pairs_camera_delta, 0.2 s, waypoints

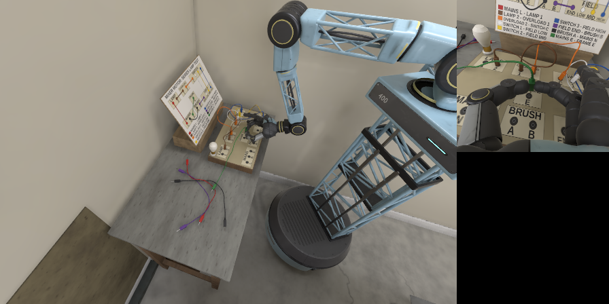R 99 -119 1147, -91 6 42, 18 -83 53, 7, tips 0 -18 157, 30 94 177, 0 12 161, -30 94 177. Base. Camera 1732, 6 -61 -79

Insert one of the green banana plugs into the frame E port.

position x=+0 y=+0 z=+0 rotation rx=+0.1 ry=+0.0 rz=+0.0 grip=-7 thumb thumb_x=+0 thumb_y=+4 thumb_z=-2 index index_x=+0 index_y=+0 index_z=+0 middle middle_x=+0 middle_y=-7 middle_z=-4 ring ring_x=+0 ring_y=+0 ring_z=+0 | base forward=+0 left=+0 turn_left=+0.0
